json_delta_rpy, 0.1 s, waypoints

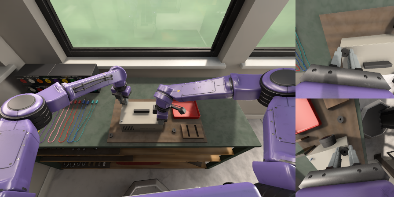R 444 -111 129, 0 0 -100, -98 22 0, 26. L 586 89 131, 0 0 -100, -37 -93 0, 23. Base. Head -6 52. Camera 125 -8 727, 62 -6 -78, -10 -100 0

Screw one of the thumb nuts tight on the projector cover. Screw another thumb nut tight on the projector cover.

{"right": {"position": {"x": 0.3, "y": 0.0, "z": 0.0}, "rotation": {"roll": 0.0, "pitch": 0.0, "yaw": -1.2}, "grip": 0.37}, "left": {"position": {"x": -0.1, "y": 0.2, "z": 0.4}, "rotation": {"roll": 0.0, "pitch": 0.0, "yaw": -1.4}, "grip": 0.38}, "head": {"pan": 0.5, "tilt": 0.0}}
